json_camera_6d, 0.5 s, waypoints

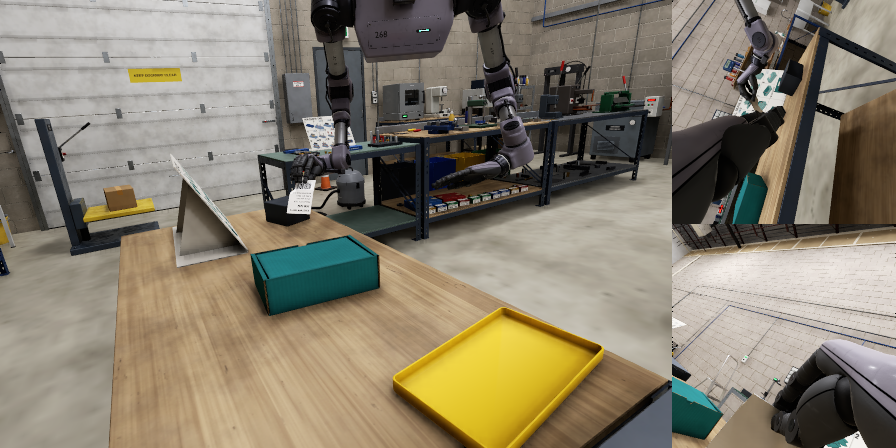R -98 -133 1156, -24 76 -60, -23 -65 -73, 0, tips 15 44 123, 21 53 126, 5 54 125, -11 50 120, -28 49 110. L 398 -69 1137, -34 93 -17, 93 30 -20, 30, tips 55 -104 74, 30 -143 97, 5 -153 102, -20 -144 98, -44 -122 85. Base. Camera 378, -7 -95 -30
{"right": {"position": [-0.098, -0.133, 1.156], "rotation": [0.944, 0.036, -0.328, -0.228, -0.646, -0.728], "gripper": 0.000, "thumb": [0.015, 0.044, 0.123], "index": [0.021, 0.053, 0.126], "middle": [0.005, 0.054, 0.125], "ring": [-0.011, 0.050, 0.120], "little": [-0.028, 0.049, 0.110]}, "left": {"position": [0.398, -0.069, 1.137], "rotation": [0.132, 0.225, 0.965, 0.932, 0.304, -0.198], "gripper": 0.030, "thumb": [0.055, -0.104, 0.074], "index": [0.030, -0.143, 0.097], "middle": [0.005, -0.153, 0.102], "ring": [-0.020, -0.144, 0.098], "little": [-0.044, -0.122, 0.085]}, "base": [0.000, 0.000, 0.000]}

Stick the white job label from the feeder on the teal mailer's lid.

{"right": {"position": [-0.088, -0.099, 1.039], "rotation": [0.993, -0.032, -0.116, -0.109, -0.648, -0.754], "gripper": 0.000, "thumb": [0.021, 0.072, 0.108], "index": [0.019, 0.033, 0.116], "middle": [0.005, 0.044, 0.120], "ring": [-0.011, 0.049, 0.120], "little": [-0.029, 0.050, 0.110]}, "left": {"position": [0.398, -0.069, 1.137], "rotation": [0.132, 0.224, 0.966, 0.932, 0.305, -0.198], "gripper": 0.029, "thumb": [0.055, -0.104, 0.074], "index": [0.030, -0.143, 0.097], "middle": [0.005, -0.153, 0.102], "ring": [-0.020, -0.145, 0.097], "little": [-0.044, -0.122, 0.086]}, "base": [0.000, 0.000, 0.000]}
